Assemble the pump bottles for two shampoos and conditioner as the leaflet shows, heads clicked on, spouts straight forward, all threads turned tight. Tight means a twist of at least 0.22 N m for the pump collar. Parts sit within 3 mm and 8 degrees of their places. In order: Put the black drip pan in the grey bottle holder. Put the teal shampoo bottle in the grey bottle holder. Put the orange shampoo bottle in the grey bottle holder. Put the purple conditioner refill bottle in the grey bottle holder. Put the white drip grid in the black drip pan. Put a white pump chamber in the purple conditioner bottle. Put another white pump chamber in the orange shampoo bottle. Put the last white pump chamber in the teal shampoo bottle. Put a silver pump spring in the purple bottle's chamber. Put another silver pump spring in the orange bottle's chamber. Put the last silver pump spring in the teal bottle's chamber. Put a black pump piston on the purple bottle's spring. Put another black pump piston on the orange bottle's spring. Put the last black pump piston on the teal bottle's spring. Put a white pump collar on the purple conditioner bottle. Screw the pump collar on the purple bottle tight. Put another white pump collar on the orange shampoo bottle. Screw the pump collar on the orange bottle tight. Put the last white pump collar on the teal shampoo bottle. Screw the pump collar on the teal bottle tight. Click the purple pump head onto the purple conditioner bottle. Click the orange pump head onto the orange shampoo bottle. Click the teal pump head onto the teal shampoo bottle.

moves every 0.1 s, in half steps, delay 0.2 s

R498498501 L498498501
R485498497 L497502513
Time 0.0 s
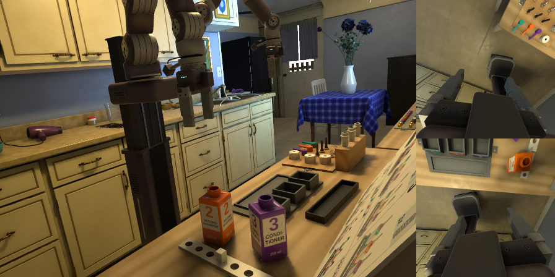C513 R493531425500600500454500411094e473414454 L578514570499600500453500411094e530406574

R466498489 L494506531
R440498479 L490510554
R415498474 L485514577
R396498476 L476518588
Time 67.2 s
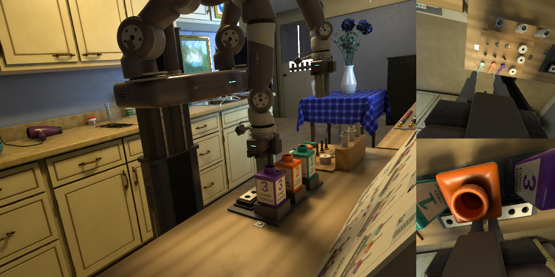C513 R534579428501600500432501427015e529453428 L607535509499600499432499427040e572417511

R497510501
R497508501
hold
hold
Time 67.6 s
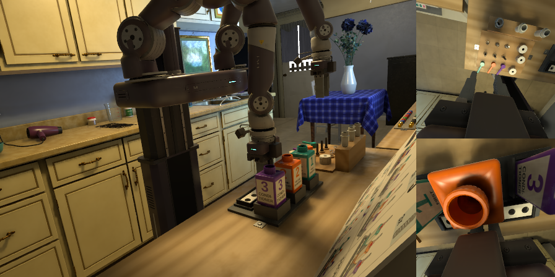C513 R534581428501600500432500426015e530455428 L607535509499600499432499427040e572417511

R498502499500500500515
hold
hold
hold
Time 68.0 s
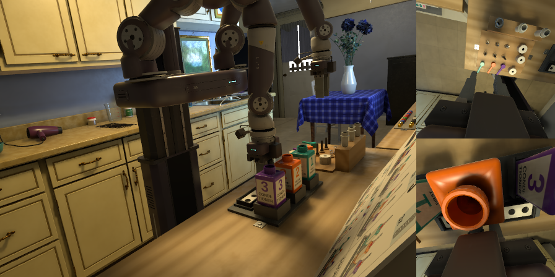C513 R534582428501600500432500427030e530455428 L606535509499600499432499427040e572417511

R496486499 L496492495
R492466497 L495482489
R480448486 L494484469
R460434470 L493498439
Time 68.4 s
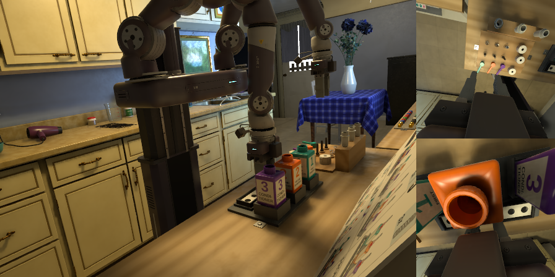C513 R533578427501600500432500427030e529452428 L606534508499600499432499427040e571416510

R443428453 L492514417500500500494
R432432443 L492524407
R427436440 L491528404498500499500
R425440440501500503500 L492530407
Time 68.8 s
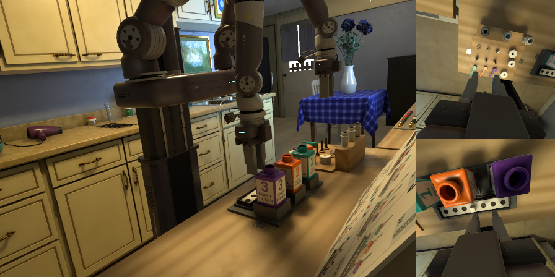C513 R523564418501600500432501426030e519438419 L605536492499600500432500427034e572418500

R425444440 L491532408
R423446439 L491536408498500499500
R422446436 L493540412
R422446436 L493546422
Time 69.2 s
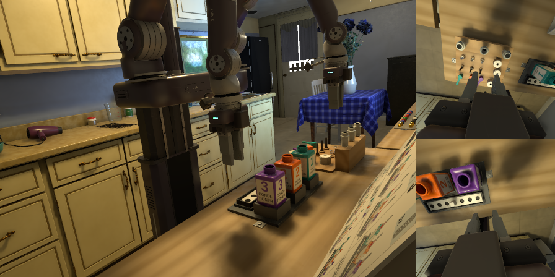C513 R505551404501600500432501426030e503426408 L604545470500600501432500427034e574425487

R424446435 L496546443
R425446433e410454486 L497542469
R425446433500502500500e408462499 L498528489
R422448434 L498512499
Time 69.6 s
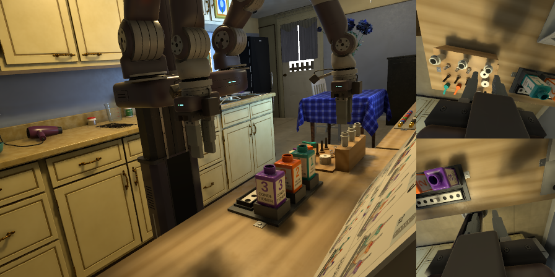C513 R490542392500600500432500426030e484416401 L603554460500600501432500427034e576434478

R417458437
R418464436501500503500
R433482446 L500498500
R456506465
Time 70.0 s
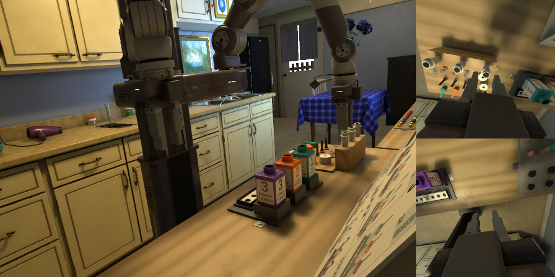C513 R474532378501600500432501427030e468410402 L603555459500600500432500427034e577435477

R479516485
R491508496
hold
hold
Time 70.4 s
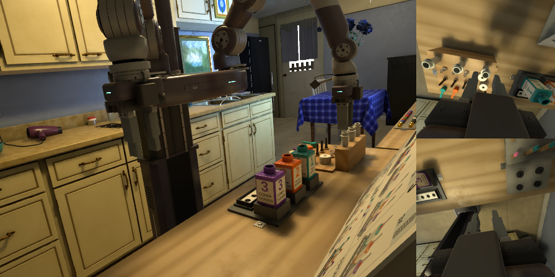C513 R468534373500600501432501427030e464412398 L603555459500600500432500427034e577435477

hold
hold
L499510502
L497520501
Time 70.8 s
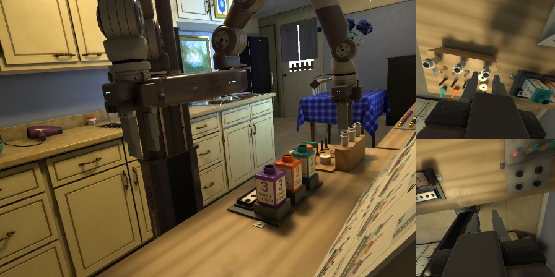C513 R468534373500600500432500427030e464412398 L603556459500600500432500427034e577435477

L497524501
L499522502
L499512502
L498504503
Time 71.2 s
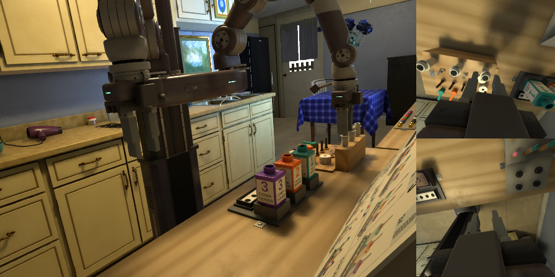C513 R468534373500600500432500427030e464412398 L603560459500600500432500427034e578439476

hold
L499498502500500500480
hold
hold
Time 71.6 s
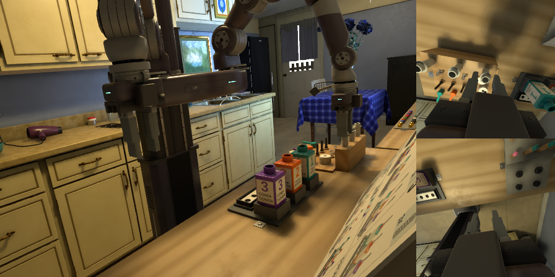C513 R468534373500600500432500427030e464412398 L603561459500600500432500427025e578440476

hold
hold
L501498503500500500495
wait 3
L499478502
L499452502
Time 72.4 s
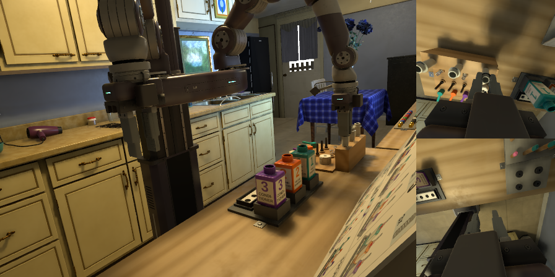C513 R468534373500600500432500427030e464412398 L603561459500600500432500427018e579440476

L496424502
L495406504
L496404502
L492414497
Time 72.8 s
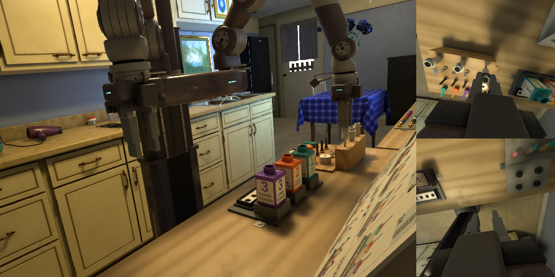C513 R468534373500600500432500427030e464412398 L603546459501600500432500427018e573428480

L469432478
L442450457
L426462441
R499500502 L418470436
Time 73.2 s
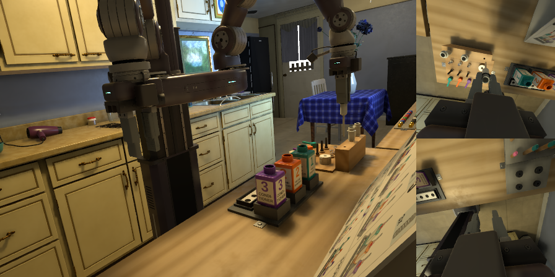C513 R468534373500600500432500427030e464412398 L597531454501600500432501427018e563418481

L412474434
L412476434
L412478434
L413482432
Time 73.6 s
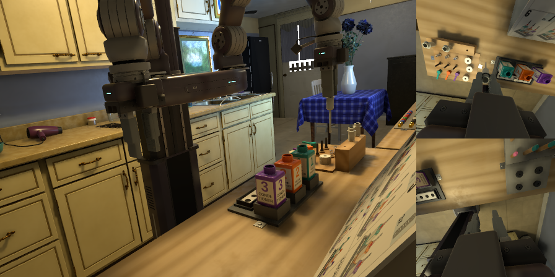C513 R468534373500600500432500427030e465412398 L581526442501600501432501427018e552414476

L413484432
L411482431
L410482433498500503500
L412484434
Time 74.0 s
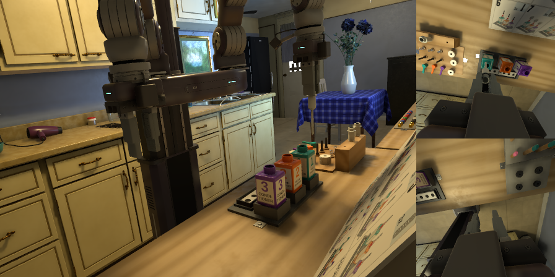C513 R468534373500600500432500427030e465412398 L561522425501600501432502427018e542414470

L412488434
L412494434
L416508435
L422524441
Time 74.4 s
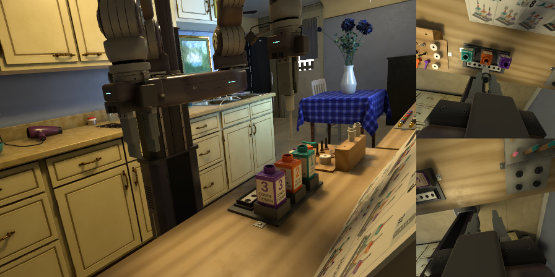C513 R468534373500600500432500427030e465412398 L544519412501600501432501427018e533416462

L447542461
L475558483
L492562497
L499560502
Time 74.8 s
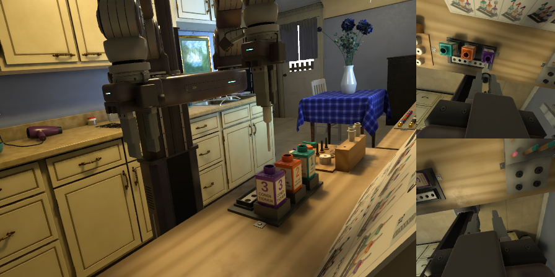C513 R468534372500600500432500427030e465412398 L531526401500600501432501427018e527425454

L501560503
R499498502 L502558501
L500552500
L501542503
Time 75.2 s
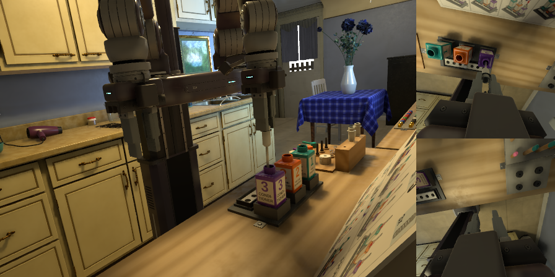C513 R468534373500600500432500427030e465412398 L531541401500600501432500427018e528432449

L499522504
L499506504
hold
hold
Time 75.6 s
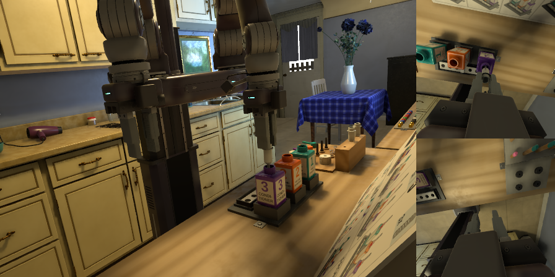C513 R468534372500600500432500427030e465412398 L530547401500600500432500427018e528436447

L501498503
hold
L502498504
hold
hold
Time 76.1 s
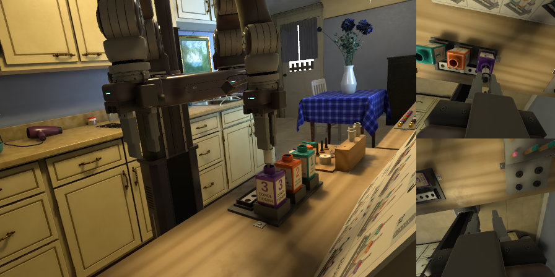C513 R468534372500600500432500427030e465412398 L531547401500600500432500427018e528436447

hold
L501500503
L502504501
L502508501498500499500
L502510501
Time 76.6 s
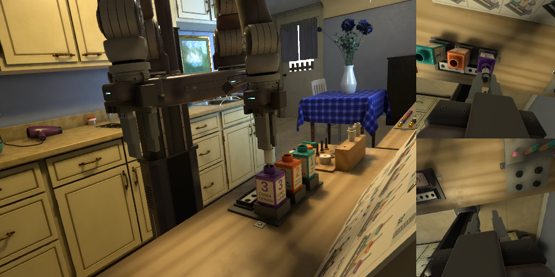C513 R468534373500600500432500427030e465412398 L531548401500600500432500427018e528437446

L502510504
L501510503
L501510503
L501510503
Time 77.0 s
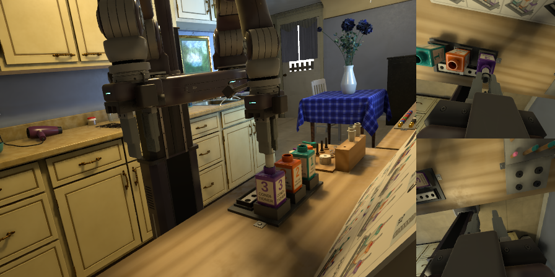C513 R468534373500600500432500427030e465412398 L531550401500600500432500427018e528438446

L501508503
L501510503
L499510504
L499510504
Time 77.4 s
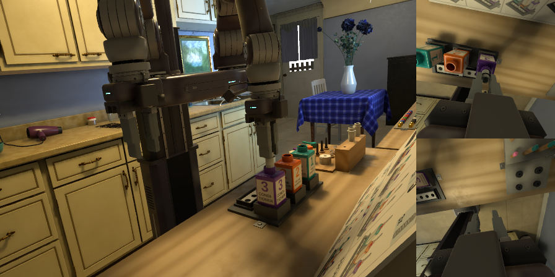C513 R468534373500600500432500427030e465412398 L531553401500600500432500427018e528440445

L499508502
L499508502
L501510503
L501510503
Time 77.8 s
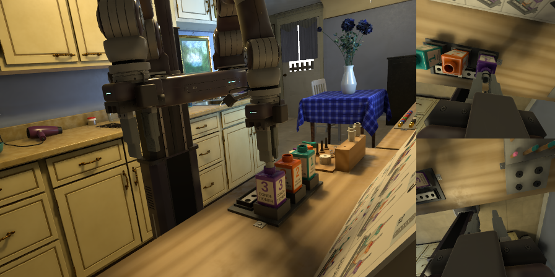C513 R468534373500600500432500427030e465412398 L531555401501600500432500427018e528442444

L501510503
L501508503
L501506503
hold
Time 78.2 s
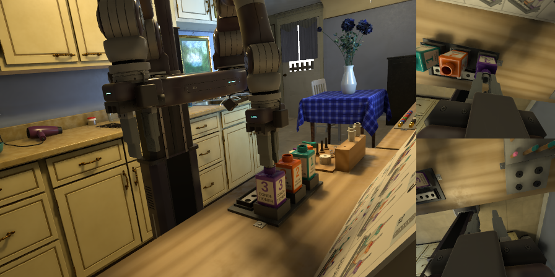C513 R468534372500600500432500427030e465412398 L531557401500600500432500427018e528444443

hold
L501498503
hold
hold
hold
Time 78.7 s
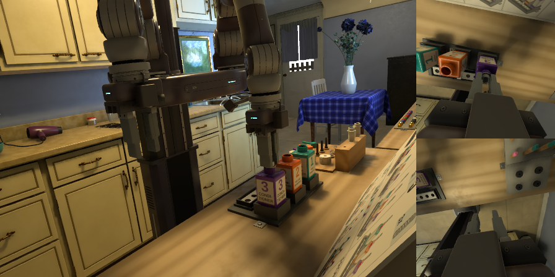C513 R468534372500600500432500427030e465412398 L531558401501600500432500427018e528444443

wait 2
L499498504501500498514
hold
L499498502
hold
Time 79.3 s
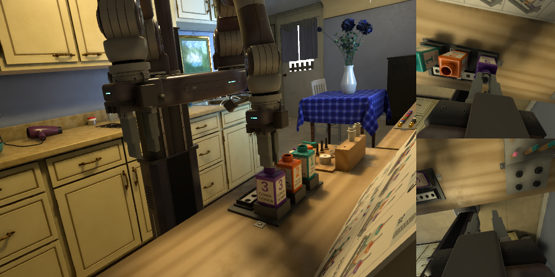C513 R468534372500600500432500427030e465412398 L531557401501600500432501427032e528444443

L502488504
L506468509
L521454522
L547452545
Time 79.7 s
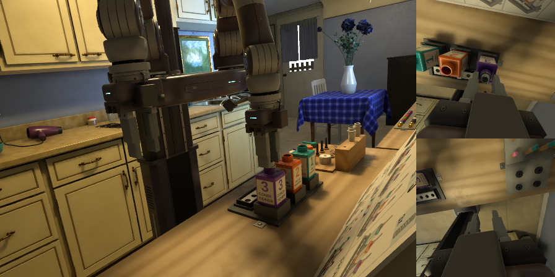C513 R468534372500600500432500427030e465412398 L531556401501600500432501427032e528441444

L570462564
L583476573
L588486576
L587494575
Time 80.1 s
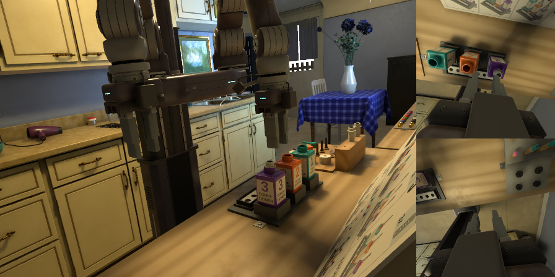C513 R468534373500600500432500427030e465412398 L542547411501600500432500427032e537431452

L586498577501500498503
L587500578
L587500578
L587502578
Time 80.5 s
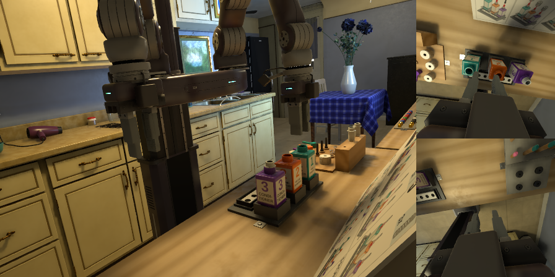C513 R468534372500600500432500427030e465412398 L563546428500600499431500427035e548427460

L589502579
L590502577
L587504578
L587504578
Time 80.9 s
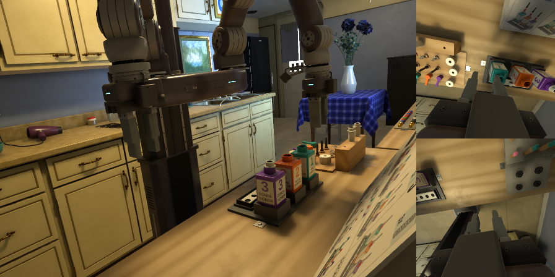C513 R468534373500600500432500427030e464412398 L580546442500600499432500427035e561427469

L587504578
L587508578
L586512577
L583516573
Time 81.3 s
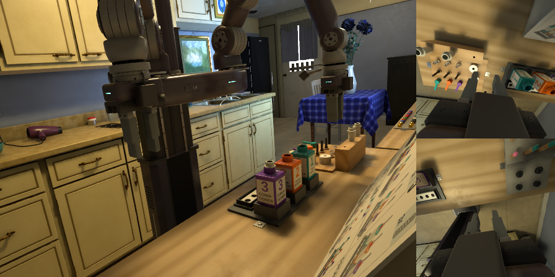C513 R468534373500600500432500427030e464412398 L598548458500600499432499427035e573429480

L567524558
L541532539
L521526519
hold
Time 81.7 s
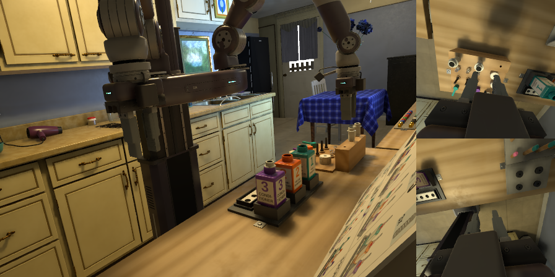C513 R468534373500600500432500427030e464412398 L613552471500600499432499427035e582435487

hold
hold
hold
L499500502
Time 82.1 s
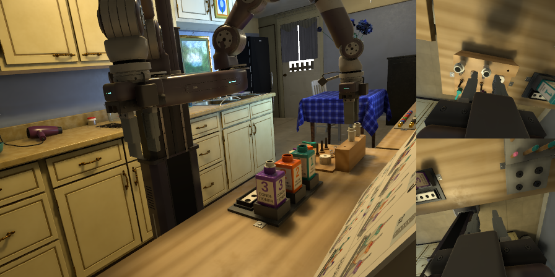C513 R468534373500600500432500427030e465412398 L615555472501600500432500427035e583436487

hold
hold
L497500501
hold
hold
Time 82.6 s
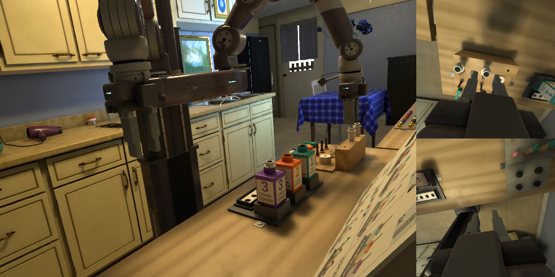C513 R468534373500600500432500427030e465412398 L615555472501600500432500427035e583436487

hold
L500510500502500501500
L500522500
L500526500
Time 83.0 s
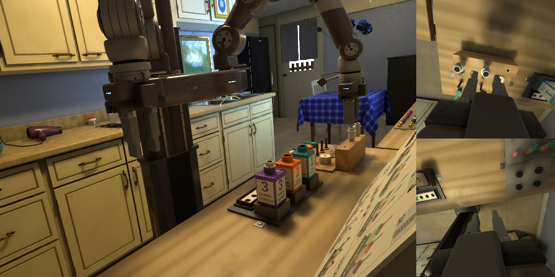C513 R468534373500600500432500427030e465412398 L615556472500600500432500427035e583437486

L500524500
L499514502
hold
hold
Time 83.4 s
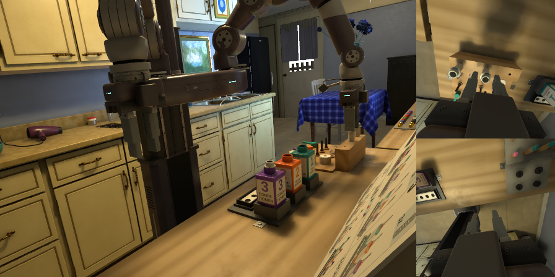C513 R468534373500600500432500427030e465412398 L615561472500600501432500427035e585441485

L499498502500500500479
L499498502
hold
hold
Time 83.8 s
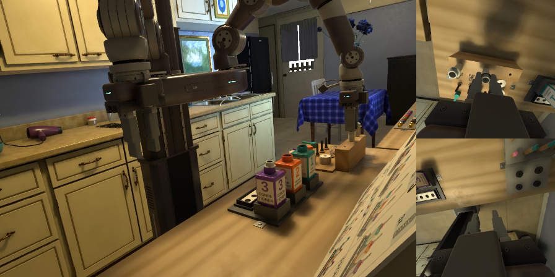C513 R468534373500600500432500427030e465412398 L615561472500600501432500427018e585441485

hold
L499498502500500500495
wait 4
L499496502
hold
hold
hold
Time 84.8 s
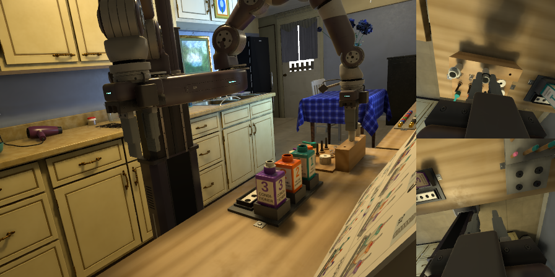C513 R468534373500600500432500427030e465412398 L615561472500600501432500427018e585441485

L499478502
L499456502
L496428502
L496410502
L496404502
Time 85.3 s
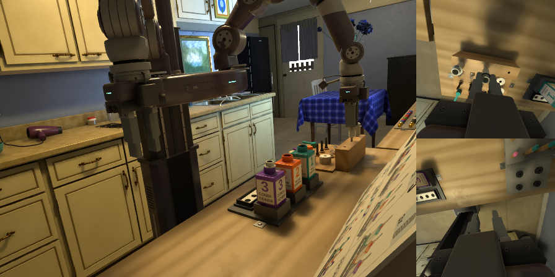C513 R468534373500600500432500427030e465412398 L615555472500600501432501427018e582434487

L494412498
L474432482
L450450463
L430462447499500502500
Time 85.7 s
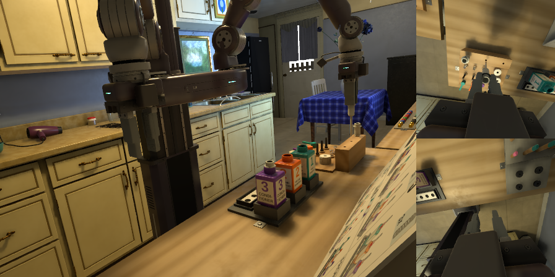C513 R468534373500600500432500427030e465412398 L614535471501600500432501427018e573422489

L419470439
L415478436
L414482435
L414484435
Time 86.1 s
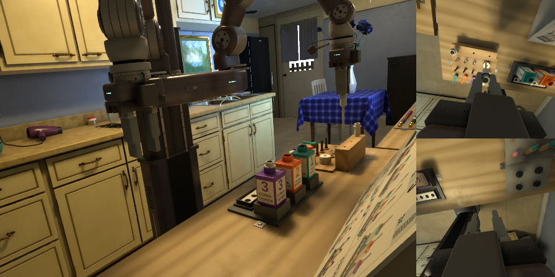C513 R468534373500600500432500427030e465412398 L597527458501600501432501427018e562415484

L412484437
L412486437
L414486435
L414486435
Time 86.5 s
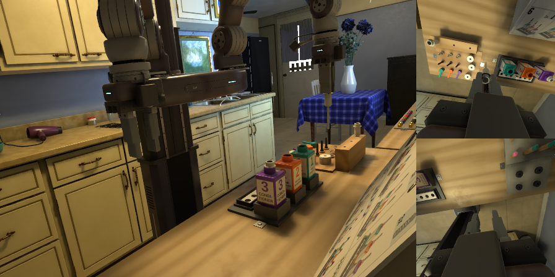C513 R468534373500600500432500427030e465412398 L579524444501600501432501427018e551412478

L414486435
L414488435
L414490435
L419502439
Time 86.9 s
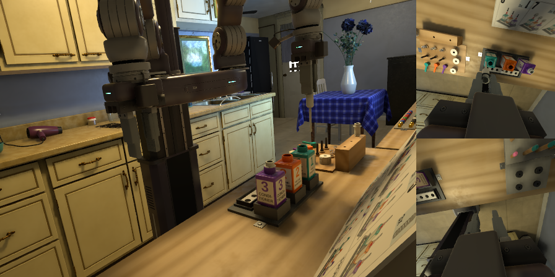C513 R468534373500600500432500427030e465412398 L563522431501600501432502427018e542412472

L426516446498500503500
L451536466
L480552486
L496558499
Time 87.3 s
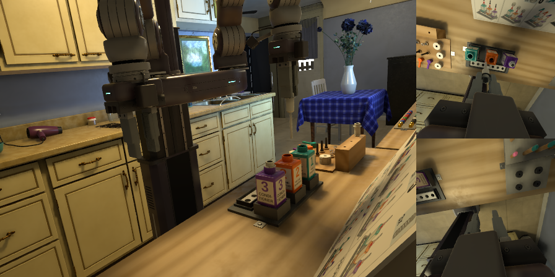C513 R468534372500600500432500427030e465412398 L546525418500600501432501427018e535416465

L499558502
L499558502
L499556502
L498550503
